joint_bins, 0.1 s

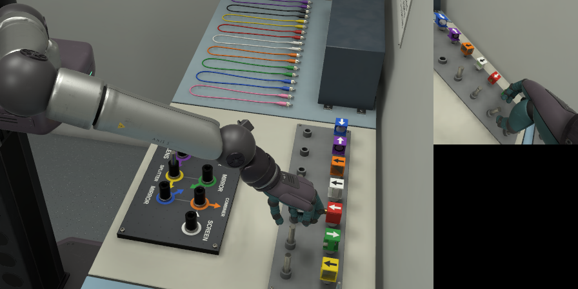R joints 58 76 63 82 -72 26 2, 664 -150 94, 4 2 -100, 96 26 4, 36, tips 15 21 125, 23 72 125, 6 72 125, -10 40 66, -22 39 59. Torso joints 786. Base. Camera 679 -925 915, -16 75 -64, 98 22 0

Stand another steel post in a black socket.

127 131 125 128 125 123 129 77 128 133 128 128 125 128 128 124 128 128 128 128 128 128 128 128 128 128 128
